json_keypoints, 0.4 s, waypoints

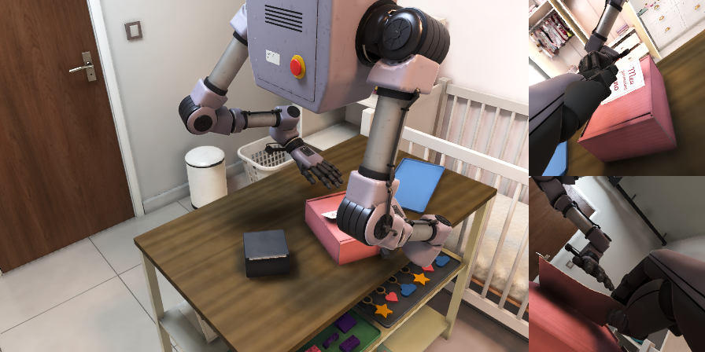R 181 -29 907, 11 86 -50, 6 49 87, 0, tips 16 43 123, 21 54 125, 5 53 124, -12 43 56, -28 40 51. L 146 156 897, 1 -32 -95, -10 94 -32, 29, tips 55 -104 74, 30 -143 97, 5 -153 102, -20 -145 98, -44 -122 85. Base. Camera -632 -725 1656, 48 71 -52, 82 -57 -3
{"right": {"points": [167.3, -132.4, 967.0, 180.3, -34.1, 898.6, 181.6, -24.2, 916.0], "thumb": [15.7, 43.0, 123.0], "index": [21.1, 54.3, 124.9], "middle": [5.0, 53.3, 124.0], "ring": [-11.8, 43.0, 56.0], "little": [-27.7, 39.9, 51.2]}, "left": {"points": [144.5, 193.7, 1010.4, 143.1, 179.0, 888.7, 148.1, 132.4, 904.3], "thumb": [55.1, -103.8, 74.2], "index": [30.3, -142.9, 97.3], "middle": [5.0, -153.4, 101.7], "ring": [-20.1, -144.8, 97.5], "little": [-44.3, -122.1, 85.1]}, "base": [0.0, 0.0, 0.000]}

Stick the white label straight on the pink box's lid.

{"right": {"points": [167.1, -131.6, 966.6, 180.5, -34.3, 897.0, 181.7, -24.0, 914.5], "thumb": [16.4, 49.6, 120.7], "index": [20.2, 49.8, 123.5], "middle": [5.0, 50.2, 122.5], "ring": [-11.6, 42.7, 56.0], "little": [-27.2, 38.8, 52.3]}, "left": {"points": [144.8, 193.7, 1010.3, 143.2, 179.2, 888.6, 148.4, 132.1, 904.4], "thumb": [54.9, -103.9, 74.3], "index": [30.4, -142.8, 97.4], "middle": [5.0, -154.4, 100.7], "ring": [-19.7, -144.2, 97.7], "little": [-44.8, -121.9, 85.1]}}
